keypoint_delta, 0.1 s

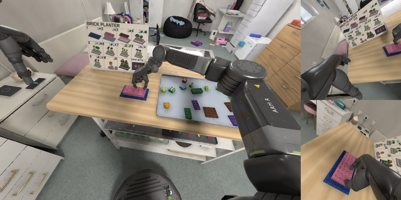R -44 409 439, 0 99 -10, -99 1 17, 21, tips 15 23 125, 15 72 125, 7 45 63, -11 43 57, -22 42 52. L -336 187 273, 1 100 0, 20 0 -98, 96, tips 15 12 123, 21 -106 124, 4 -106 125, -13 -107 122, -28 -104 102. Base. Head -11 40. Camera 449, 3 77 64, 100 -4 0

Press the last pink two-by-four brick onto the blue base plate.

R502507499486500502515500497t500512498i501491499m500499502r500499501l501499501 L500499501 B500500500 E501500
